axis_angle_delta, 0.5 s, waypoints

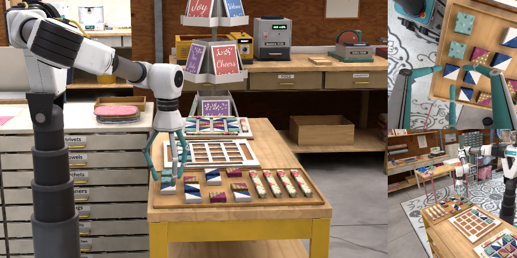R 439 -260 48, 0 0 -100, 99 -13 0, 62, tips 0 -37 199, 32 18 199, -32 19 200. Base. Camera 659 -1818 605, -9 96 -25, 100 9 -1

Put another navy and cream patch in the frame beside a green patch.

position: 0.0 0.0 -2.2; rotation: -0.75 -0.64 -0.15 0.2; gripper: 6.2; thumb: 0.0 0.1 0.0; index: -0.1 0.0 0.0; middle: 0.1 -0.1 0.0
base: 0.0 -0.1 0.0
